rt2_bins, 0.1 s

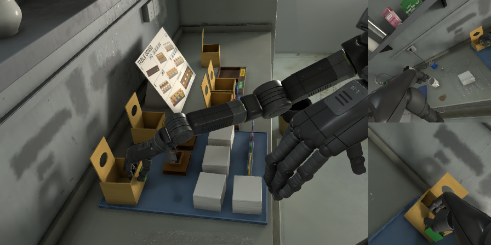R 748 -186 79, 25 -4 -97, 97 -7 25, 2, tips 15 38 125, 21 56 126, 4 53 125, -13 51 122, -28 52 109. L 433 292 472, 0 0 -100, -100 0 0, 96, tips 15 12 123, 21 -106 124, 4 -106 125, -13 -107 122, -28 -104 102. Base. Camera 613 611 793, -3 -83 -56, -99 10 -9

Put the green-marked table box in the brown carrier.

0 128 128 131 128 128 128 255 128 129 127 128 128 128 128 127 128 129 127 128 128 128 128 128 128 128 128 128 128 0 128 128 128 128 128 128 128 128 128 128 128 128 128 128 128 128 128 128
